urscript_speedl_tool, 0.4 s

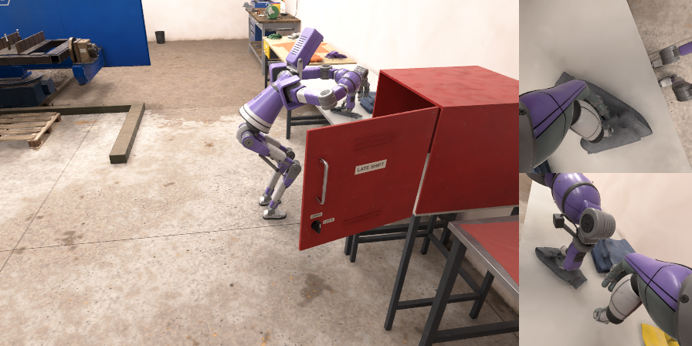R 644 749 2284, 5 100 8, 52 -9 85, 42, tips 15 18 125, 21 75 125, 4 75 126, -12 76 122. L 591 904 2509, -28 66 70, -25 -75 61, 7, tips 15 -37 123, 21 -58 125, 4 -59 125, -13 -58 122. Base. Camera 1742, 0 50 87, 100 0 0

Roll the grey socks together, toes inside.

speedl(in_tool([0.000, 0.000, 0.000, 0.00, 0.00, 0.00]), a=5) # right
rq_move(144) # right
set_thumb([0.000, 0.000, 0.000]) # right
set_index([0.000, 0.000, 0.000]) # right
set_middle([0.000, 0.000, 0.000]) # right
set_ring([0.000, 0.000, 0.000]) # right
speedl(in_tool([0.000, -0.010, -0.007, 0.59, 0.00, 0.00]), a=5) # left
rq_move(196) # left
set_thumb([-0.002, 0.014, 0.000]) # left
set_index([0.000, -0.011, -0.001]) # left
set_middle([0.000, -0.010, 0.000]) # left
set_ring([0.001, -0.010, -0.002]) # left
set_base([0.000, 0.000, 0.000])
